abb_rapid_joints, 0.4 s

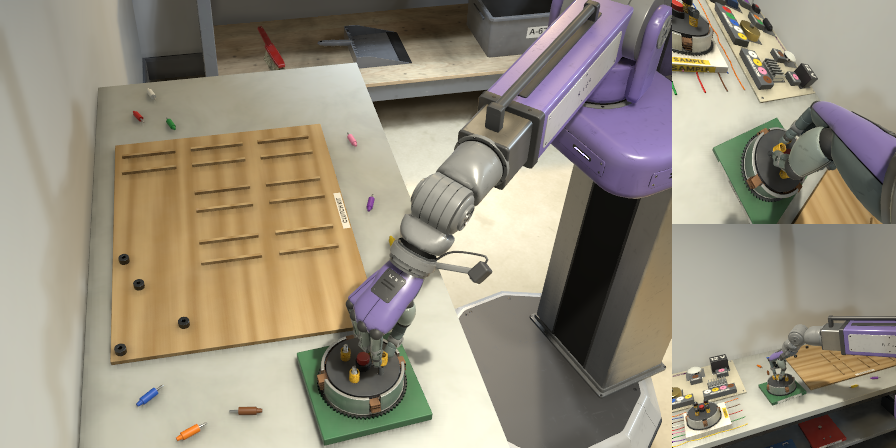R joints -28 85 51 -9 -49 15, 622 294 957, 0 0 -100, 96 28 0, 0, tips 15 38 121, 16 62 122, 7 32 71, -8 28 65, -17 31 56. Torso joints 705. Base. Camera 997 916 1847, -32 -67 -67, -90 43 0
MoveAbsJ [-27.7,84.9,51.2,-8.8,-48.6,15.1], vmax, fine, tool0;
g_MoveTo 0.0;
Set_thumb [15.4,37.8,121.5];
Set_index [15.8,61.8,122.1];
Set_middle [6.7,32.0,71.1];
Set_ring [-8.2,28.2,65.0];
Set_little [-16.8,31.2,56.4];
Set_torso [704.8];
Set_base [0.0,0.0,0.0];

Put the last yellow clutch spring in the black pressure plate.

MoveAbsJ [-27.7,83.6,52.8,-9.0,-47.3,15.4], vmax, fine, tool0;
g_MoveTo 0.2;
Set_thumb [16.0,45.9,118.6];
Set_index [16.8,53.6,120.1];
Set_middle [6.6,31.9,70.7];
Set_ring [-8.3,28.3,63.5];
Set_little [-16.5,31.2,57.1];
Set_base [0.0,-0.1,0.0];
